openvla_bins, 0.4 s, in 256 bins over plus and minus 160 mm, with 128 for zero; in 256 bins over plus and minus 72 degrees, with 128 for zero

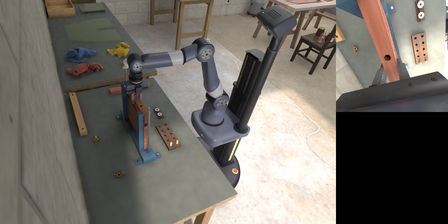R -165 -60 1193, -7 74 67, 90 -24 36, 28. Base. Camera 1789, 7 -74 -67

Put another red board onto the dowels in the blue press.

127 134 133 128 128 128 0 128 128 128
